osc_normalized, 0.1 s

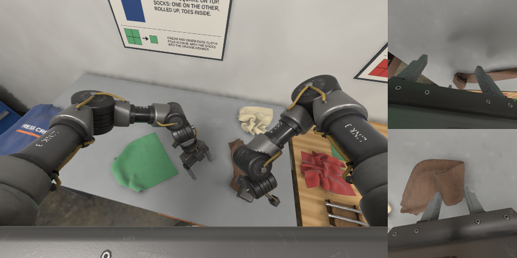R 323 -202 881, 23 -6 -97, -87 44 -24, 47. L 401 -36 878, -33 -38 -87, 74 -67 1, 100. Base. Head 0 54. Camera 123 0 1561, 58 0 -81, 0 -100 0

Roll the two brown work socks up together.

[-0.014, 0.007, -0.035, 0.004, 0.017, -0.016, 0.14, 0.000, 0.000, 0.000, 0.000, 0.000, 0.000, -0.81, 0.000, 0.000, 0.000, 0.000, 0.000]
